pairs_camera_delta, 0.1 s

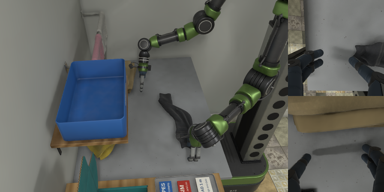R -13 -83 1511, -7 72 69, 5 -69 72, 110, tips 0 -64 146, 12 63 147, -12 63 147. L 206 243 1081, -6 70 71, -5 -72 70, 54, tips 0 36 146, 12 -35 147, -12 -35 146. Base. Camera 1001, -3 -73 -68

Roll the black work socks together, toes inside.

R: position x=+28 y=-22 z=+8 rotation rx=-0.1 ry=-1.0 rz=-2.3 grip=-8 thumb thumb_x=+0 thumb_y=+3 thumb_z=+0 index index_x=+0 index_y=-4 index_z=+0 middle middle_x=+0 middle_y=-3 middle_z=+0 | L: position x=+0 y=-10 z=+18 rotation rx=-0.4 ry=+0.9 rz=-1.0 grip=+1 index index_x=+0 index_y=+0 index_z=+0 middle middle_x=+0 middle_y=-1 middle_z=+0 | base forward=+0 left=+0 turn_left=+0.0
